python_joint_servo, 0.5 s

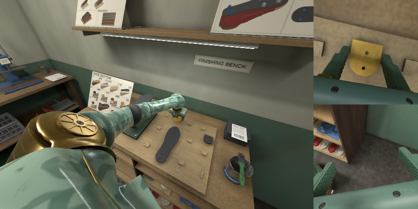R joints -45 49 28 106 125 -52 98, 310 -425 66, 60 53 -61, 77 -60 24, 110. L joints 51 39 -42 58 65 -77 -127, 606 443 36, 34 14 -93, 38 -93 0, 58. Torso joints 365. Base. Head 52 37. Camera 111 68 615, 49 62 -61, 78 -62 0
right.servo_j([-0.778, 0.849, 0.490, 1.853, 2.181, -0.913, 1.708])
right.gripper.move(0.110)
left.servo_j([0.882, 0.679, -0.740, 1.005, 1.132, -1.342, -2.215])
left.gripper.move(0.058)
torso.move(0.365)
base.move(0.000, 0.000, 0.000)
head.move(0.900, 0.653)

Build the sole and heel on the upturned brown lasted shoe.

right.servo_j([-0.779, 0.848, 0.491, 1.853, 2.181, -0.913, 1.708])
left.servo_j([0.876, 0.699, -0.736, 1.048, 1.142, -1.368, -2.190])
left.gripper.move(0.039)
